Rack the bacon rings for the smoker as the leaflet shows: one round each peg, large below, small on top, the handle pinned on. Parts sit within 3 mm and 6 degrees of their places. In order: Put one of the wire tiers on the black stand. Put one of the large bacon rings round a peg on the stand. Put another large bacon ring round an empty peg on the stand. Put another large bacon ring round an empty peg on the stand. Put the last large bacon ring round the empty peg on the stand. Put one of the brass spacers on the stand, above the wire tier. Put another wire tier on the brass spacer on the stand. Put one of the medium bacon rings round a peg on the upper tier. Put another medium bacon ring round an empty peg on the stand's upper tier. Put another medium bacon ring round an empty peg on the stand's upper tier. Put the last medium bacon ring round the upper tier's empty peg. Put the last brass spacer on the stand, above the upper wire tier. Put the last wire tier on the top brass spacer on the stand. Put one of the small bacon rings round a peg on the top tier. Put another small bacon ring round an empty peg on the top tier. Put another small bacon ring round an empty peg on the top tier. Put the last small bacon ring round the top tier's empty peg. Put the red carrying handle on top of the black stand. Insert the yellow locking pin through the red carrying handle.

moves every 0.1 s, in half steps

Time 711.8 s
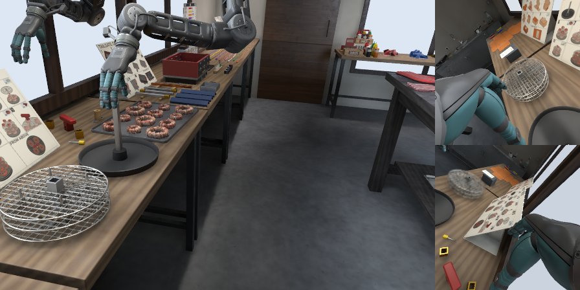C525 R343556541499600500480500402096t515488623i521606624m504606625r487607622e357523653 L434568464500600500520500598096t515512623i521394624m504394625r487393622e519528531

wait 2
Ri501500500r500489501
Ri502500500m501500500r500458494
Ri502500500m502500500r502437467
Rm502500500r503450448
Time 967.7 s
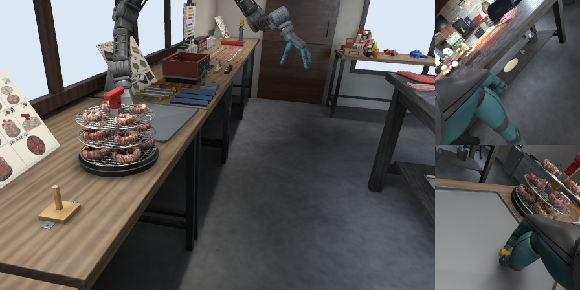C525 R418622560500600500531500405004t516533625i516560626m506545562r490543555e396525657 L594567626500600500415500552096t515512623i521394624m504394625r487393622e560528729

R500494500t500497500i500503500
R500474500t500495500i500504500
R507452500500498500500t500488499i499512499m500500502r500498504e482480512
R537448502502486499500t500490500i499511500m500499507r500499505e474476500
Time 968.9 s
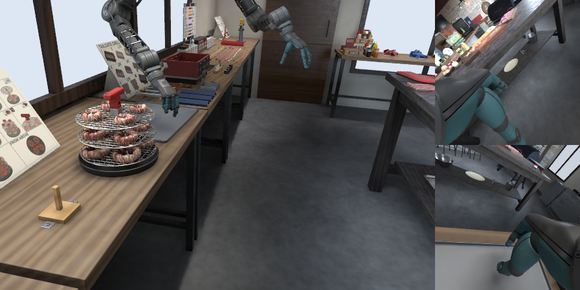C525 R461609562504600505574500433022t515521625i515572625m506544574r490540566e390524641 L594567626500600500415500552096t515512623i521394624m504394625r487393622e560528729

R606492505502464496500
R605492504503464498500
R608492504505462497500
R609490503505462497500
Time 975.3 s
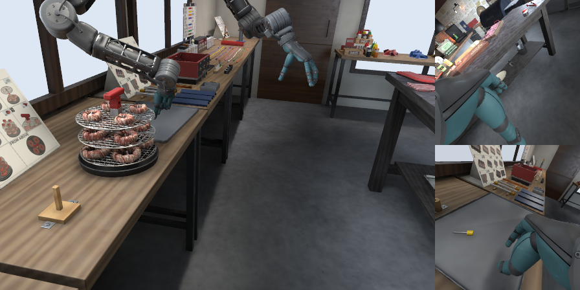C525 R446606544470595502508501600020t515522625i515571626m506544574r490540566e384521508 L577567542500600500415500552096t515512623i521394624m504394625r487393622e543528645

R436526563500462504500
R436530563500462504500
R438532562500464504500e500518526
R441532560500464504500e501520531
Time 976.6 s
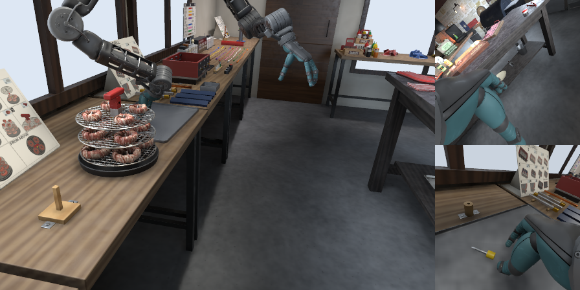C525 R426616562468594489468500595020t515522625i515571626m506544574r490540566e384526516 L577567542500600500415500552096t515512623i521394624m504394625r487393622e543528645

R471524492501494502500
R473528491
R480526494500496500500
R485522495
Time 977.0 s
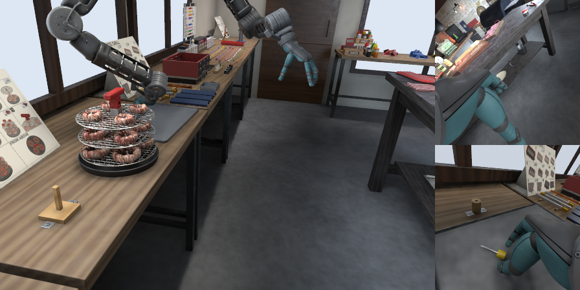C525 R421622560467594488465500594020t515522625i515571626m506544574r490540566e384525516 L577567542500600500415500552096t515512623i521394624m504394625r487393622e543528645

R493512497
hold
hold
Rt499505500i500495500
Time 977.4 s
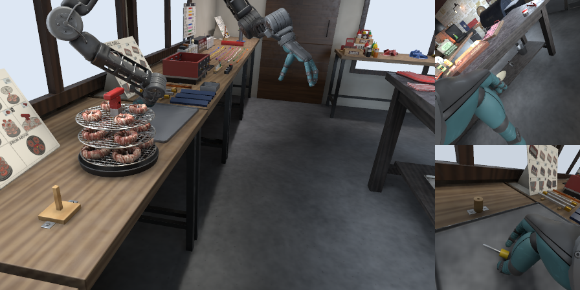C525 R420623560468594488465500594020t516523624i515571626m506544574r490540566e384525516 L577567542500600500415500552096t515512623i521394624m504394625r487393622e543528645

hold
Ri500495500
R498504501t499506500i500494500
hold
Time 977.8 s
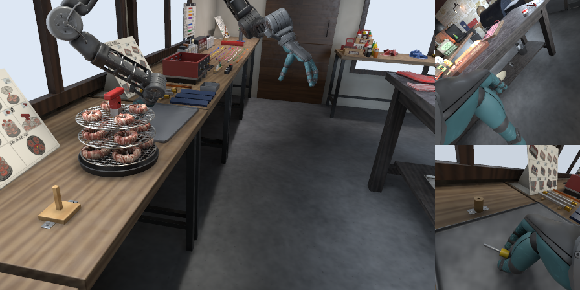C525 R420623560468594487465500594013t516526625i515564626m506544574r490540566e384525516 L577567542500600500415500552096t515512623i521394624m504394625r487393622e543528645

Rt499506500i500494500
Rt499507499i500494500
Rt499508499i500494500
Rt499508499
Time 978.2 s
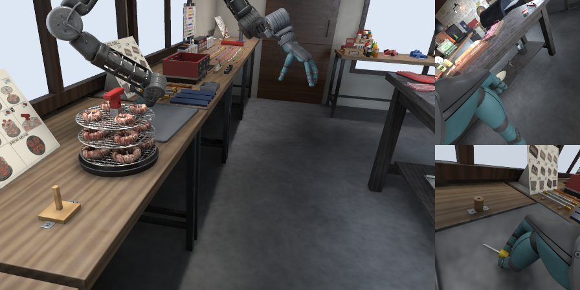C525 R420623560468594487465501594006t516530625i516558626m506544574r490540566e384525516 L577567542500600500415500552096t515512623i521394624m504394625r487393622e543528645

Rt499502499
Rt499508497i501492497m500500499r500500499
Rt500515495i503485494m500500497r500500497
R498498501t500519494i503483493
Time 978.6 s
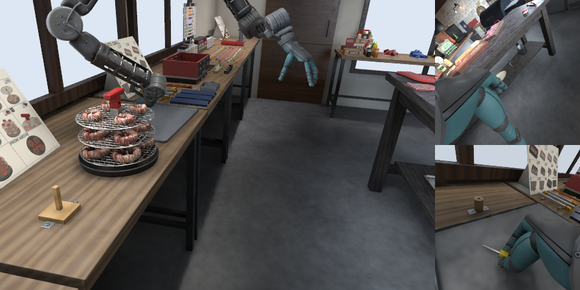C525 R420623560468594487465500594004t516530624i516556625m506544572r490540564e384525516 L577567542500600500415500552096t515512623i521394624m504394625r487393622e543528645

R498478501m500500497r500500497
R501452497t501516495i502487495m500500497r500500497
R511430481500504500500t502511497i502492497m500500497
R524418463500506500500t502509498i501494498m500500497r500500497
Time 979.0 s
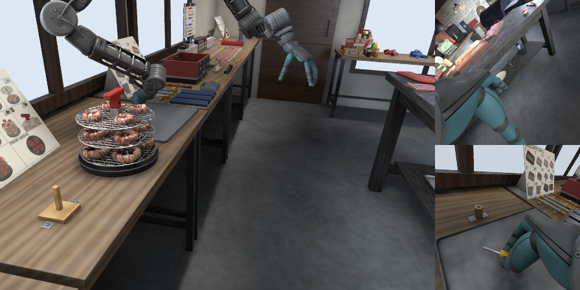C525 R421612558468594488466500594004t515531624i516557625m506544568r490540561e382522512 L577567542500600500415500552096t515512623i521394624m504394625r487393622e543528645

R533420445501508502500t502510498i501491497m500500497e492464458
R540426433501510502500t502512497i501489496m500500497r500501497
R544430428500512500500t502514496i502487495m500500497
R548432426500512500500t502515495i503485494m500500497r500501498
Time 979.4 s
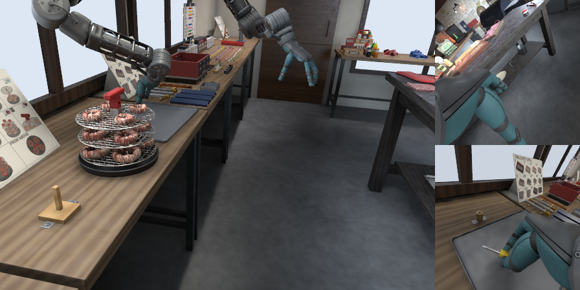C525 R430597544467594491473500596004t516531624i516557625m507544565r490541557e381514502 L577567542500600500415500552096t515512623i521394624m504394625r487393622e543528645

R548432426501512502500t502517495i503484494m500501498r500501499
R546432427501512502500t502518494i503483493
R545432426500512500500r500501499
R545434426500512500500r499501499
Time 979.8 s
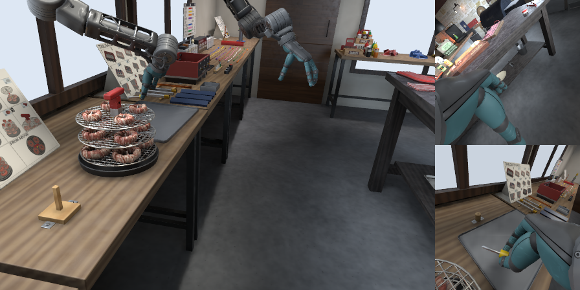C525 R439583530467594494481500598004t516532624i516557625m507545563r490542556e383506493 L577567542500600500415500552096t515512623i521394624m504394625r487393622e543528645

R544438421500514500500e512472471
R540446415499516503500
R532460406499520503500
R526476397500522500500
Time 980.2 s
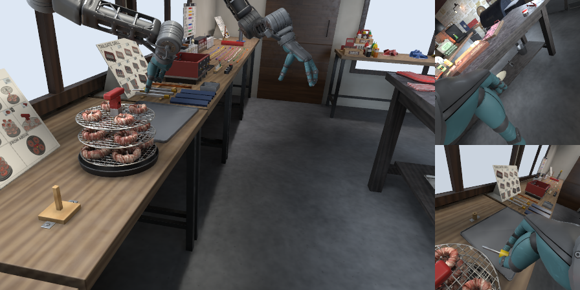C525 R447572512465594498494500600004t516532624i516557625m507545563r489543556e385500488 L577567542500600500415500552096t515512623i521394624m504394625r487393622e543528645

R514496393500526500500t503512497i502488496m500500499
R506512391500528500500t503507498i501493498
R500522393498528501500
R496524402498524501500t501508498m500500501
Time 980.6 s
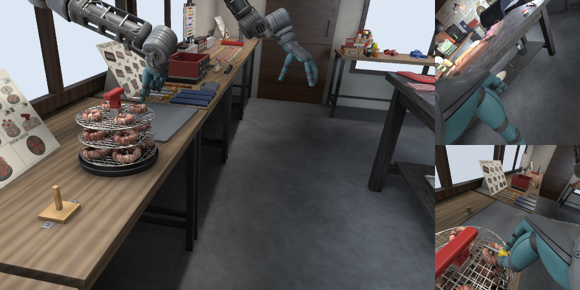C525 R448574490466594505514499599005t518531624i516557626m507545562r489543556e386497485 L577567542500600500415500552096t515512623i521394624m504394625r487393622e543528645

R485518433500518500500t500509498i501491497
R474510464500510500500t500510497i501489496
R480504487t500508498i501492497
hold
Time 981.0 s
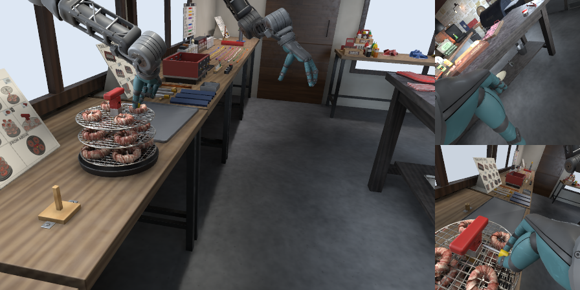C525 R444576483466594508520499598005t517531624i516557626m507545563r489543556e386496485 L577567542500600500415500552096t515512623i521394624m504394625r487393622e543528645

R500500500497500499500r500500501
hold
hold
R497502507502492499500
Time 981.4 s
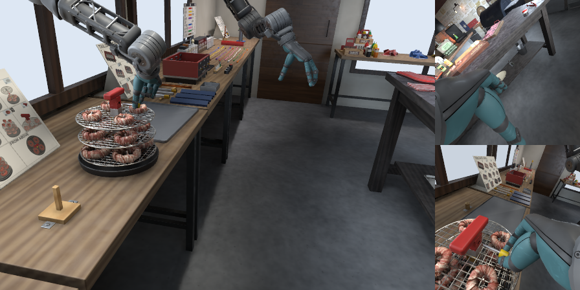C525 R444576483466594507520500598005t517531624i516557625m507545563r489543557e385495485 L577567542500600500415500552096t515512623i521394624m504394625r487393622e543528645

R492504510501484497500
R489504509499486498500
R489500505
R489500502
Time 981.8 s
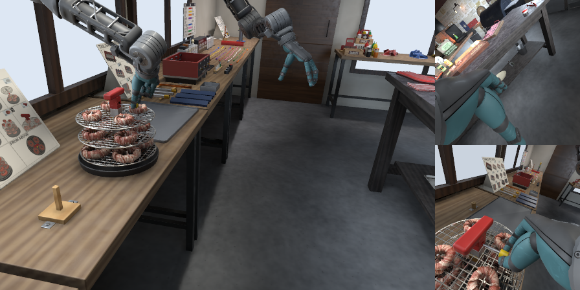C525 R442577484467594504512500599005t517531624i516557625m507545563r489543557e385494485 L577567542500600500415500552096t515512623i521394624m504394625r487393622e543528645

R491500501
R492500503
hold
R496500500
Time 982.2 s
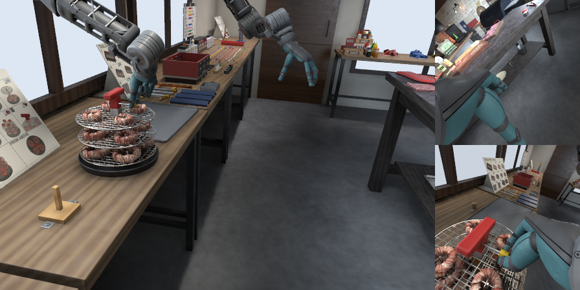C525 R441577485467594504512500599005t517531624i516557625m507545563r489543557e384493485 L577567542500600500415500552096t515512623i521394624m504394625r487393622e543528645

hold
hold
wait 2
R497500499
R493500500
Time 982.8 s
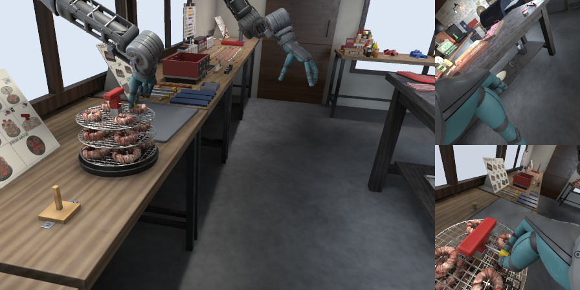C525 R440577485467594504512500599005t517531624i516557625m507545563r489543557e384492485 L577567542500600500415500552096t515512623i521394624m504394625r487393622e543528645

R489498502
R489498502
R489500502
R489500502
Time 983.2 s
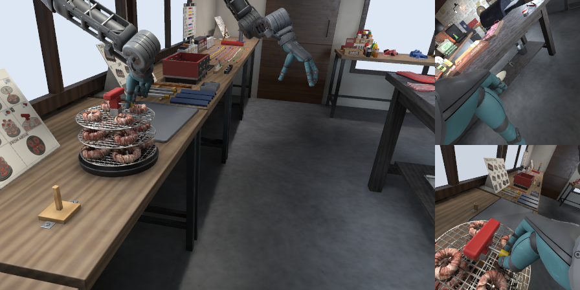C525 R438577485467594504512500599005t517531624i516557625m507545563r489543557e382490485 L577567542500600500415500552096t515512623i521394624m504394625r487393622e543528645

R489500502
R489500502
R489500502
R488500503
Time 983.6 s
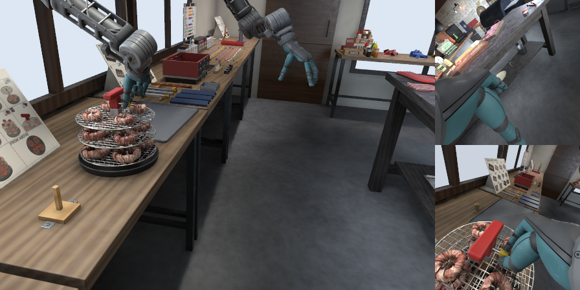C525 R436577485467594504512500599005t517531624i516557625m507545563r489543557e381488485 L577567542500600500415500552096t515512623i521394624m504394625r487393622e543528645

R489500502
R489500502
R489500502500502500500
R488500503
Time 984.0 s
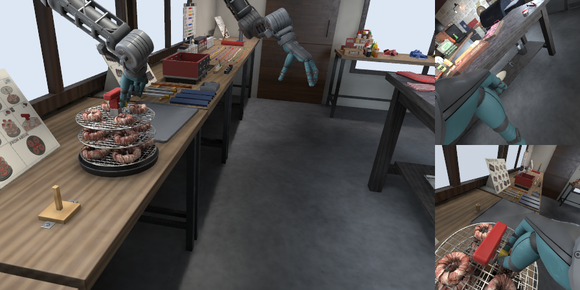C525 R434577486467594504513500599005t517531624i516557625m507545563r489543557e380487485 L577567542500600500415500552096t515512623i521394624m504394625r487393622e543528645

R489500502
R491500501
hold
hold
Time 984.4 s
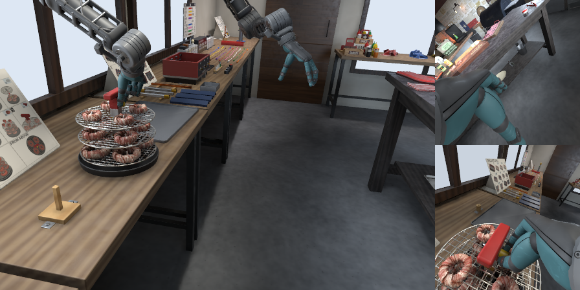C525 R432577486467594504513500599005t517531624i516557625m507545563r489543557e379486486 L577567542500600500415500552096t515512623i521394624m504394625r487393622e543528645

hold
Rt500504499i501496499
R498498501t499500500i500499500
Rt500498500i500502500
R500494500t500496500i499504500
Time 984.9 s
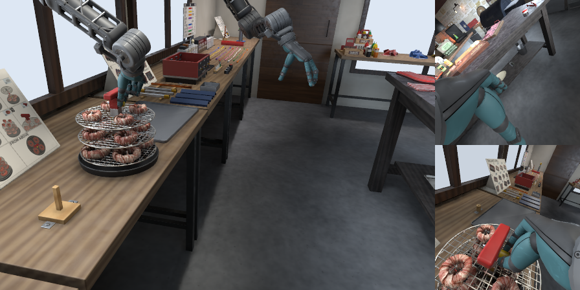C525 R432576486467594504513500599007t516530625i516558626m507545563r489543557e378486486 L577567542500600500415500552096t515512623i521394624m504394625r487393622e543528645

R506476498t500490500i499513500m500500502r500499502
R510454501t499488500i499516500m500497504r500499505
R508434516t499493500i500512500m500499504r501498506
R504422536i500505500m500499507r501498506
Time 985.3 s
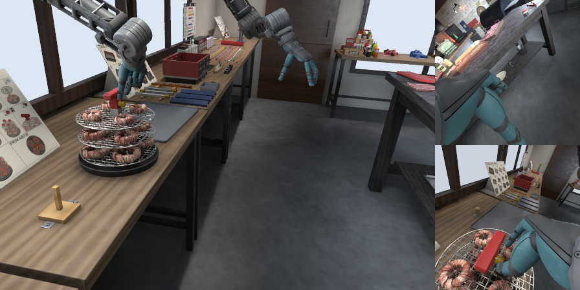C525 R434568487467594504513500599024t515519625i515573626m507543567r490541561e376485488 L577567542500600500415500552096t515512623i521394624m504394625r487393622e543528645

R497422554m500500506r500499504
R493432562m500500505r500500503
R493448555
R496464541
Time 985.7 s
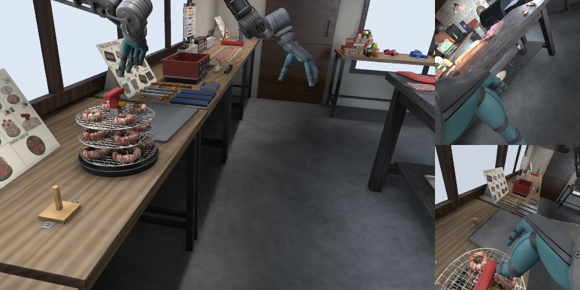C525 R433554499467594504513500599025t515519625i515575626m507543573r490540566e368488498 L577567542500600500415500552096t515512623i521394624m504394625r487393622e543528645

R497482521
R500494507
hold
hold
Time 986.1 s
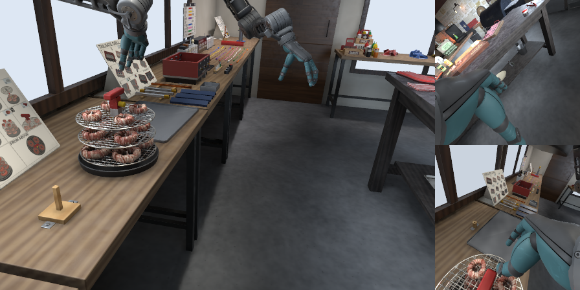C525 R433552501467594504513500599025t515519625i515575626m507543574r490540566e366489499 L577567542500600500415500552096t515512623i521394624m504394625r487393622e543528645

hold
hold
hold
hold
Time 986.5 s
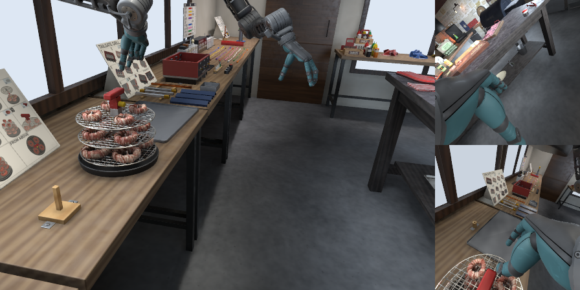C525 R433552501467594504513500599025t515519625i515575626m507543574r490540566e367489499 L577567542500600500415500552096t515512623i521394624m504394625r487393622e543528645

hold
hold
hold
hold
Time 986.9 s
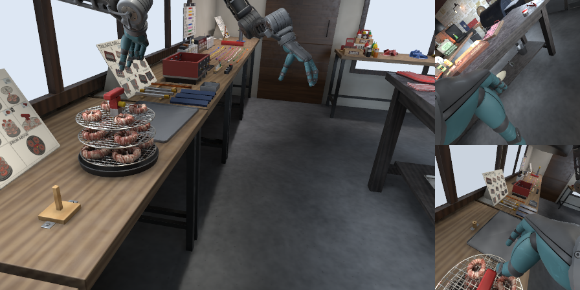C525 R433552501467594504513500599025t515519625i515575626m507543574r490540566e367489499 L577567542500600500415500552096t515512623i521394624m504394625r487393622e543528645

done
